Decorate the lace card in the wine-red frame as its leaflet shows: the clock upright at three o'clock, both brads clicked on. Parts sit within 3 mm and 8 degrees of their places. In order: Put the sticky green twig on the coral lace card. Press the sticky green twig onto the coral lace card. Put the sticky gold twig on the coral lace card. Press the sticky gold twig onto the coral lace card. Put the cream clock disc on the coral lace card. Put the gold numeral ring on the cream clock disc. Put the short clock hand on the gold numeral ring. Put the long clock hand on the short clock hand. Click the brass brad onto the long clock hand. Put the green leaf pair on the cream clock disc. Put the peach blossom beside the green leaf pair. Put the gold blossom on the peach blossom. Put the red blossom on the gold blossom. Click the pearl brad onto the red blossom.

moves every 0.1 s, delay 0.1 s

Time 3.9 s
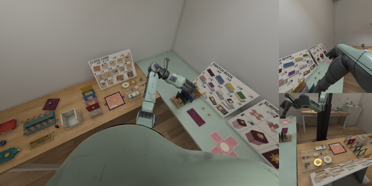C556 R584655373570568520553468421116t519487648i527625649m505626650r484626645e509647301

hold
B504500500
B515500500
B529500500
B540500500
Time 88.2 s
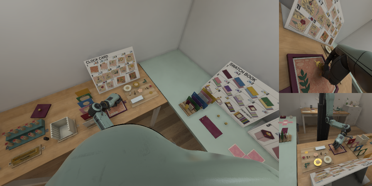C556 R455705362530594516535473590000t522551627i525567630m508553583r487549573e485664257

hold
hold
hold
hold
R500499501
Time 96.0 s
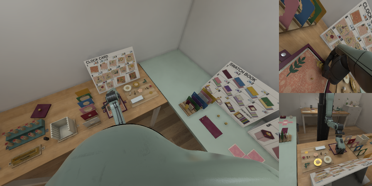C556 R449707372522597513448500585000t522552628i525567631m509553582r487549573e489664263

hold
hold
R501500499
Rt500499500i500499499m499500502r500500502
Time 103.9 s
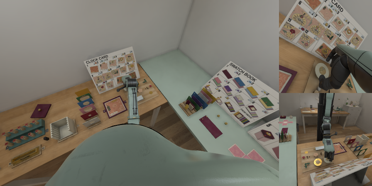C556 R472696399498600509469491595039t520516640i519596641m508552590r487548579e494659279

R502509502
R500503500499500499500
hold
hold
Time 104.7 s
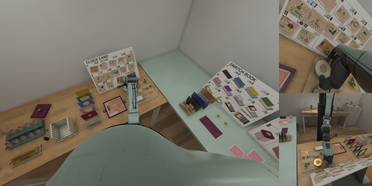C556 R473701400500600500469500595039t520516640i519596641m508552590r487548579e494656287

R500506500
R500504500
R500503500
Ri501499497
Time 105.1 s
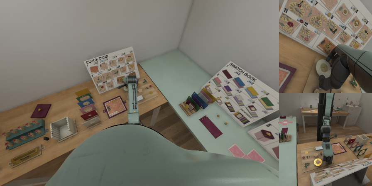C556 R473702400500600500469500595039t520516640i519596641m508552590r487548579e494656287

Ri501498497
Rt500504500i500497501m500500499r500500499
Rt500505500i500496502m500500496r500501497
Rr500500496
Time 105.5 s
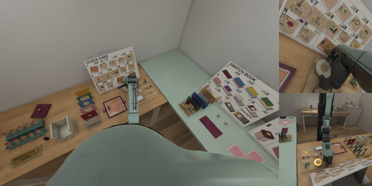C556 R473702400500600500469500595038t520517640i520595640m508552589r487548579e494656287

Rt501505498i501496499m500500496
Rt501505498i501496499m500500496r500500497
Rt501505499i501495499m500500496r500500497
Rt500505499m500500496r500500497
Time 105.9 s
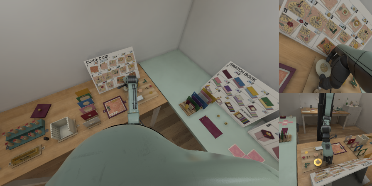C556 R473702400500600501469500595035t520519638i520593640m508553583r487549574e494656287

Ri500494499m500500496r500501497
Rt500506499m500500496r500501497
Rr500501497
R500502499t501506499m500501498r500501497
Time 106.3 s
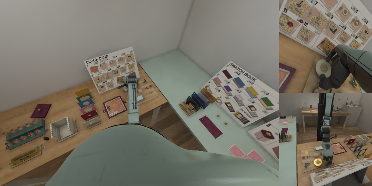C556 R473702400500600501469500595035t520519638i520593640m508553578r487549570e494656288

R500501499
hold
Rm500501499r500502499
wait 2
Rt500504499i501495498
Ri500496499
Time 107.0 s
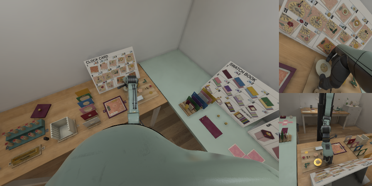C556 R473702400500600500469500595035t520520638i520593640m508554576r487552567e494656287

R500500500t500503500r500499501
R500499500t500502500i500497500m500499501
R500498500m500499502r500499502
Rr500499502
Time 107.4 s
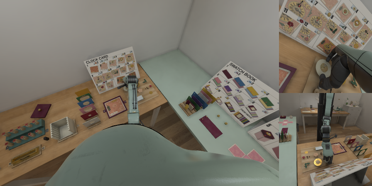C556 R473702400500600500469500595036t520520638i520594640m508554576r487551568e494656287

R500498500i500498499m500500502r500499502
Rt500501500m500500502
Rr500500501
Rm500499502r500500501
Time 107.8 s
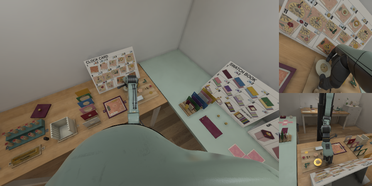C556 R473702400500600500469500595035t520519638i520594639m508553579r487550570e494656287

hold
Rr500500501
hold
R500498500
R500497500
R500496500
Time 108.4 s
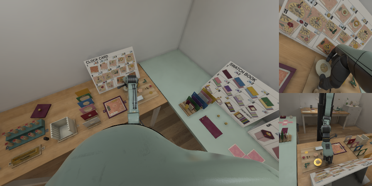C556 R473701400500600500469500595035t520519638i520593639m508552581r487550572e494656287

R500495500
R500494500
R499493499
R497493495500501500500
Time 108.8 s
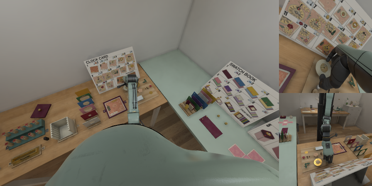C556 R473699400500600500469500595035t520519638i520593639m508552581r487550572e494656288

R494494488500503500500
R488495476500506500500
R482496465499508500500
R477498457500510500500
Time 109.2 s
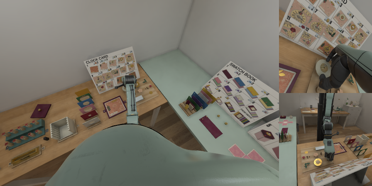C556 R470696394500600500474500597035t520519638i520593639m508552581r487550572e492658282

R474501452500512500500
R473504450499512500500
R474506450499512500500
R476511454499511500500
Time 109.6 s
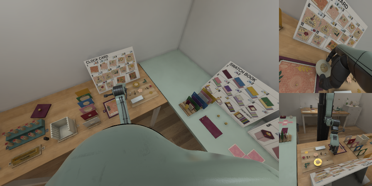C556 R459696373500600501491499600035t520519638i520593639m508552581r487550572e491664264

R479515460499509500500
R486514474499506500500
R494511489
R498507498
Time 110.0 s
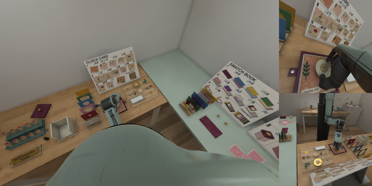C556 R451701357500600501505499600035t520519638i520593639m508552581r487550572e493666252

R500502500
hold
hold
R499500500500503500500
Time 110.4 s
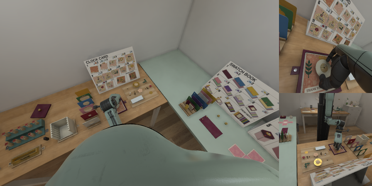C556 R450703356500600500505500600035t520519638i520593639m508552581r487550572e493666251

R499500500500505500500
R500501500500503500500
R500501500500501500500
R500502500
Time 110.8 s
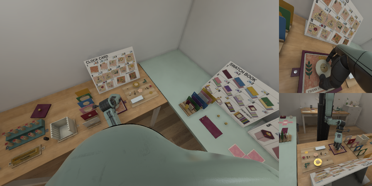C556 R450703356500600500510500600035t520519638i520593639m508552581r487550572e492665252

R500502500
R500503500
R500503500
R500504499
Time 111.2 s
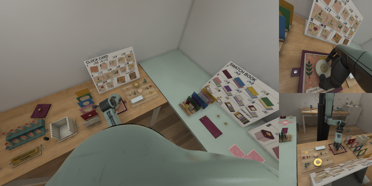C556 R450704356500600500510500599035t519519638i520593639m508552581r487550572e492666252

R500504500
hold
hold
hold
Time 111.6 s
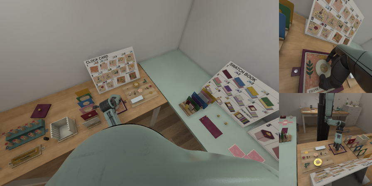C556 R450705356500600500510500599035t519519638i520593639m508552581r487550572e492666251

R500501500
R500503500
R500503500
Rt501502499m500500501r500499501
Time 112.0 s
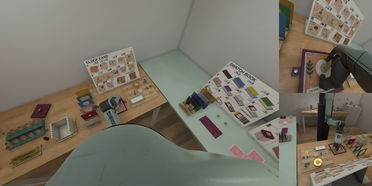C556 R450706356500600500510500599035t519519638i520593639m508552581r487550572e492666251

Rt501501500i500500501m500500503r500499503
R500499500t500499502i499503503m500500506r500499505
Rt500497503i500504504m500500507r500499506
R500499500i500504503r500499505
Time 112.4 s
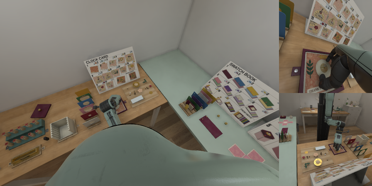C556 R450706356500600500510500599036t520519638i520594640m508552584r487549575e492666251

R500498500t500497502i500504502m500500503
R500496500
R500492500
R501489499i500500499
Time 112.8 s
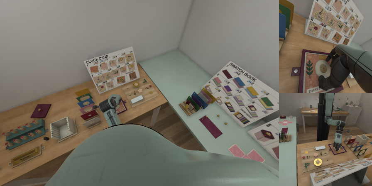C556 R450704356500600500510500599041t520515642i520598644m508552589r487548579e492666252

R503488497
R504489495
R503494496
hold
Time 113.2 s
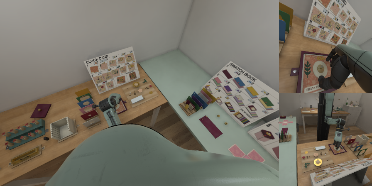C556 R451700354500600500510500599042t520514642i520598643m508552590r487548580e493666251

hold
R502493502503500501500t500502497i500498497
R506487505507500503500t501505492i501494492
R511485510514499505500t501505492i501495492
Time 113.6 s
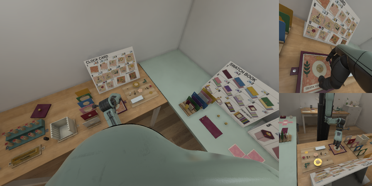C556 R452698354499600502510498599041t520515641i520597642m508552590r487548580e493666250

R515487515521498507500t501504494i501498497
R517490517523499506500t500503500i500498500m500500499r500500499
R517493517522499505500t500500499i500499498m500501500r500500501
R518496520521498504500t500500501i500499499m500501500r500501500
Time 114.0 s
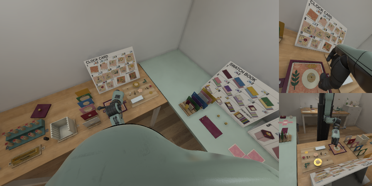C556 R457692362491595528510473596032t521521633i521592635m508552590r487548579e498666240

R521497525521499502500t500503499i500497499m500500498r500500498
R524498529521499500500t501505499i501495499m500499496r500500496
R528500535516498497500t500503500i500497500m500499497r500500498
R532501543508499495500t500498502i499503503m500500501r500500501
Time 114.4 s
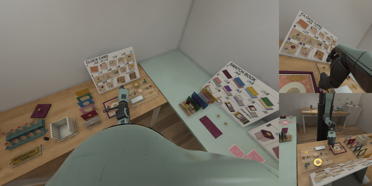C556 R466690374487582556508445583028t521524633i522588634m508553587r487548577e500666234

R531501543498500494500t499494504i498507505m500500503r500500503
R526502538489499493500t499494503i499506504m500500503
R523503535485499493500
R520504532481499494500t500498501
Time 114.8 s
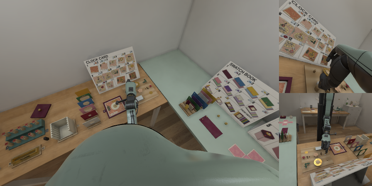C556 R479691391493584554501446584034t520520636i520593638m508552589r487548579e496666250

R518505530478498495500i500501500
R517507528477498496500
R515510524478499497500
R513512522479499498500
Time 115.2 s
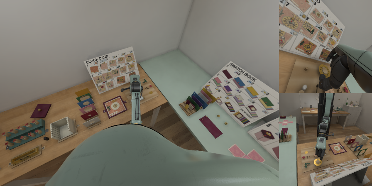C556 R488694404498597525496475597037t520518637i520595639m508552589r487548579e497661276

R510512516484499499500
R506512509491499499500
R502509503496500499500
hold
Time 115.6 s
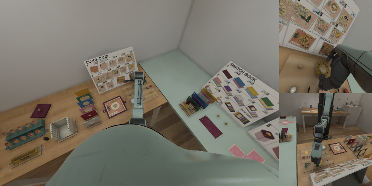C556 R492700410500600501494499600037t520518637i520595639m508552589r487548580e498652294

hold
hold
R501503500
R501505500
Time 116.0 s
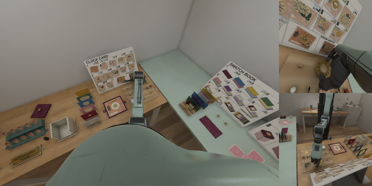C556 R492701410500600500494500600037t520518637i520595639m508552589r487548579e498652295

R501506499
R500505500
R500504500
R500503500
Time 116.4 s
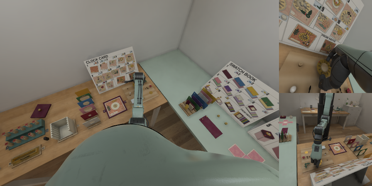C556 R493703410500600500494500600037t520518637i520595638m508552589r487548579e498652295

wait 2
Rt500501500i500498500
Rt500505499i500495499m500500499r500500499
Ri500494499m500500496r500500497
Rr500500496
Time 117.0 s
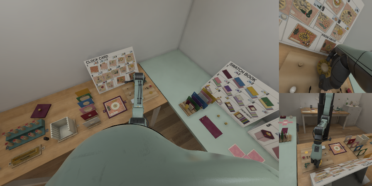C556 R493704410500600500494500600036t520518637i520594638m508552589r487548579e498652295

Rm500500496
Rm500500496r500500497
R500501499r500501497
hold
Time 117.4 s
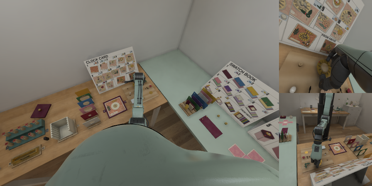C556 R493703410500600500494500600035t520519636i520594638m508552583r487549574e498652295

R500501499
Rt501504499i501496499m500501499r500501499
R500501500t501504499i501496499m500501497r500501498
Rt501505499i501495499r500501497
Ri501494499m500500497r500501497
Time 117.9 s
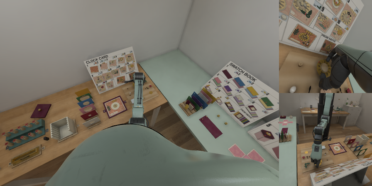C556 R493703410500600500494500600033t520521636i521592637m508553581r487550572e498652295

R500500500m500501497r500501497
R500499500
hold
R500498500
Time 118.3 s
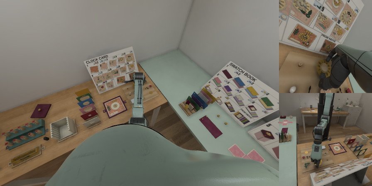C556 R493703410500600500494500600034t520521636i521592637m508554577r487551568e498652295

hold
hold
hold
R500499500
R500497500
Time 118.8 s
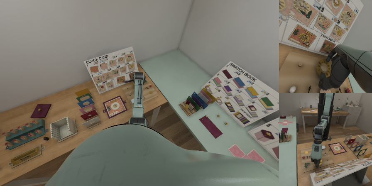C556 R493703410500600500494500600034t521521636i521591637m508554577r487551568e498652295

R500496500
R500495500
R499494500
R499493499
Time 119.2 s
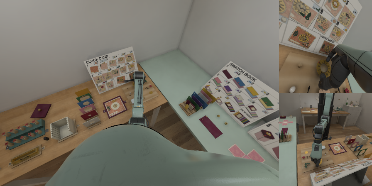C556 R493701410500600500494500600034t521521636i521591637m508554577r487551568e498652295

R496493494500503500500
R490493487500506500500
R481493476500512500500
R472495465500518500500
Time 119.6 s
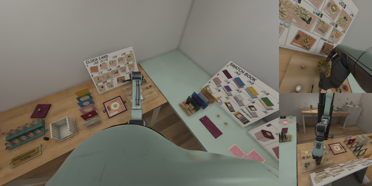C556 R490697406500600500501500600034t520521636i521591637m508554577r487551568e496654292

R466497457500521500500
R463499453499523500500
R462502452499524500500
R461504452499525500500
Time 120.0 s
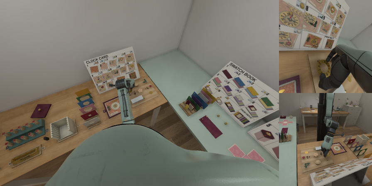C556 R475696387500600501534499594034t520521636i521591637m508554577r487551568e490660277

R461505451499525500500
R462507452499524500500
R464513454498522500500
R467517460498520500500
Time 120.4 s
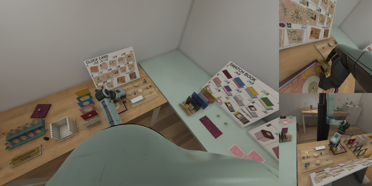C556 R458699365500600502566499575034t520520636i521591637m508554577r487551568e484662267

R479516474498513500500
R490513488498506500500
hold
hold
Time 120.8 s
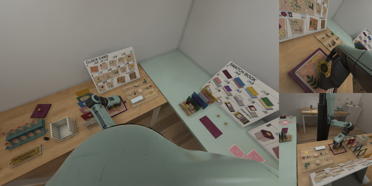C556 R450705355500600501578499563034t520520636i521591637m508554577r487551568e481662265

R500500500
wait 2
R500501500
R501502500
R501502500
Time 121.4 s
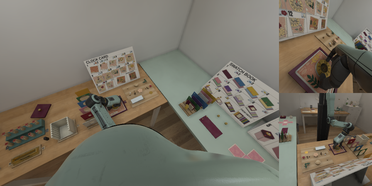C556 R450705355500600500578500563034t520520636i521591637m508554577r487551568e480662265

R500502500
R500502500
Ri500495498m500500499
R500500500t500504500i500497500m500499502r500499502
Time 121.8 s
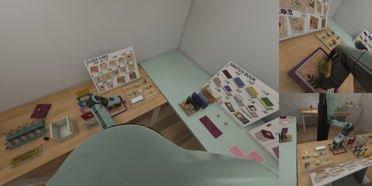C556 R450706355500600500578500563034t520520636i521591637m508554577r487551568e480662265

R500499500t499500502i499501502m500499507r500498507
Rt499497502i499504503m500499512r500497509
R500499500i499505503m500499509r500499507
R500498500t499496501m500500506r500499505
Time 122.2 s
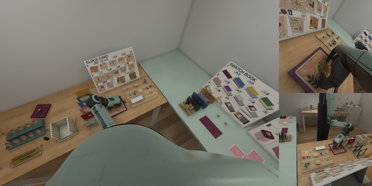C556 R450706355500600500578500563034t520520637i520593639m508553584r487549574e480662265

R500495500t500496501i500501500r500500503
R500491500t500498501
R500489499
R499488496
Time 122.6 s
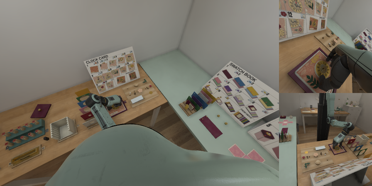C556 R450704355500600500578500563040t519516639i520596640m508553590r487548579e480662265

R499489493
R500494495
hold
hold
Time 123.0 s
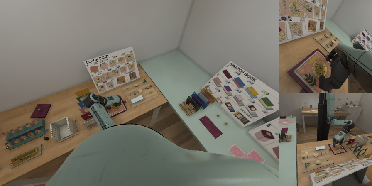C556 R450699353500600500578500563040t519516639i520596640m508553590r487549580e480662265

R505495502501500498500t501502497i501498497
R511491503503500496500t502506491i502495491
R522501506506500493500t503509490i502492491
R529513508508500491500t502510493i502491494
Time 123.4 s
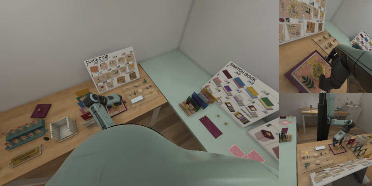C556 R452697354503600502578497563035t520519635i521593636m508553590r487549580e481662264

R521518506506500493500t501503497i501496498
R508515502i500497500
R502509500t500499500i500498500
Rt500501500
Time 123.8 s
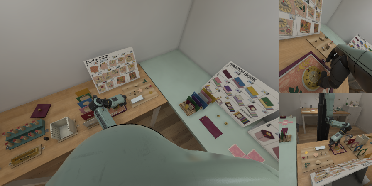C556 R461703357512599510577484562024t522526628i523585630m508553590r487549580e484664260

Rt500501500
Rt500503500i500497499m500500498r500500499
R500501500i500499500m500499500r500499500
R500503500i500498500r500500499
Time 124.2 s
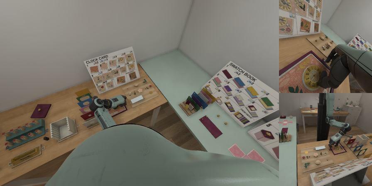C556 R461704357512599510577484562021t522528628i523582630m508553589r487549579e484664260

R500506500i500501500m500500501r500500501
R500506500i500501500
R500505500
R500504500
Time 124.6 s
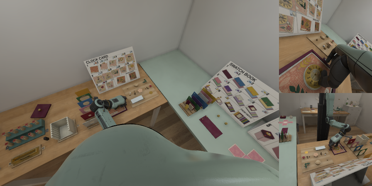C556 R461706357512599510577484562020t522529628i523583630m508552590r487548580e485664260

hold
R499501500
hold
R499500501
R498500501
